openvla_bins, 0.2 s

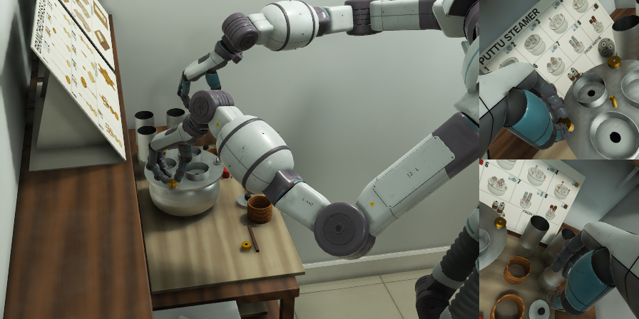R -114 -161 2128, 0 85 52, -100 -3 5, 32, tips 21 31 153, 34 84 155, 9 84 154. L -175 40 1875, 1 85 53, 99 9 -15, 9, tips 21 -43 153, 33 -73 154, 9 -73 154. Base. Camera 1174, 1 -85 -52

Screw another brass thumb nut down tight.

128 128 128 128 128 128 69 128 128 128 128 128 128 128 128 128 127 130 131 127 51 82 21 128 128 128 128 128 128 128 128 128 128 128 128
